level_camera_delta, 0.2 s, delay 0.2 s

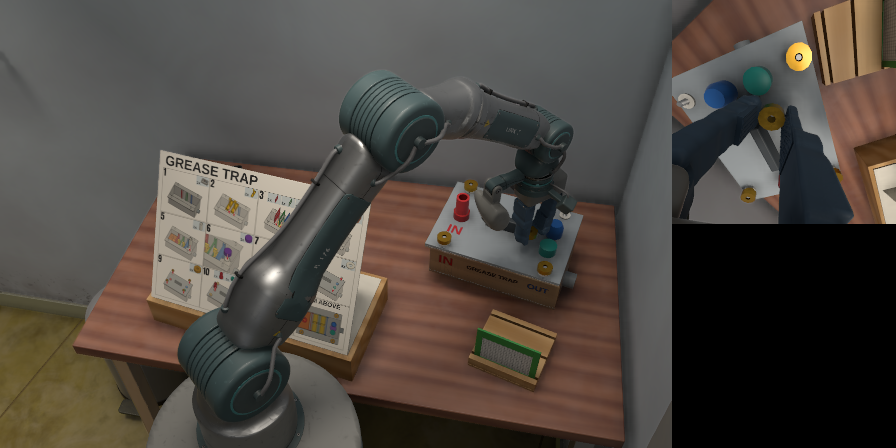R 301 1029 948, 1 100 1, -89 2 -46, 27. Base. Camera 1197, -4 72 69, 100 6 0

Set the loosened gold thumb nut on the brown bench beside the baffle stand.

R413525437499578502496 B500500500
